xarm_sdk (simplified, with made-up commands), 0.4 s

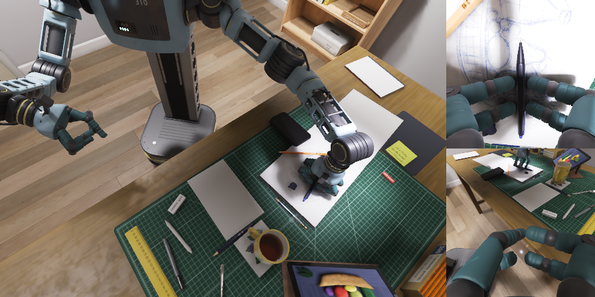R 500 15 180, -7 88 -47, 100 8 0, 0, tips 1 0 133, 19 13 106, -19 12 106, -19 -12 106. L 462 635 9, 0 0 -100, 50 87 0, 13, tips 19 15 109, 19 -14 109, -19 -14 109, -19 14 109. Camera 763 363 675, -49 -5 -87, -15 99 3
right.set_servo_cartesian([500.0, 14.8, 179.6, 180.0, -62.1, 94.8])
right.set_gripper_position(0)
right.move_thumb(1.2, 0.3, 132.7)
right.move_index(18.6, 13.1, 105.8)
right.move_middle(-18.6, 12.2, 105.6)
right.move_ring(-18.6, -12.3, 105.6)
left.set_servo_cartesian([461.7, 635.3, 8.8, 179.9, -0.3, 149.9])
left.set_gripper_position(100)
left.move_thumb(18.6, 15.0, 108.8)
left.move_index(18.6, -14.3, 108.8)
left.move_middle(-18.6, -13.8, 108.6)
left.move_ring(-18.6, 14.4, 108.6)

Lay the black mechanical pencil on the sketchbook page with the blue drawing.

right.move_thumb(1.4, 1.2, 132.0)
right.move_index(18.6, 12.7, 105.8)
right.move_middle(-18.6, 12.5, 106.4)
right.move_ring(-18.6, -12.5, 106.4)
left.set_servo_cartesian([462.4, 635.7, 13.6, 179.9, -0.3, 149.9])
left.set_gripper_position(170)
left.move_thumb(18.6, 20.0, 108.8)
left.move_index(18.6, -19.3, 108.8)
left.move_middle(-18.6, -19.1, 108.5)
left.move_ring(-18.6, 19.0, 108.6)
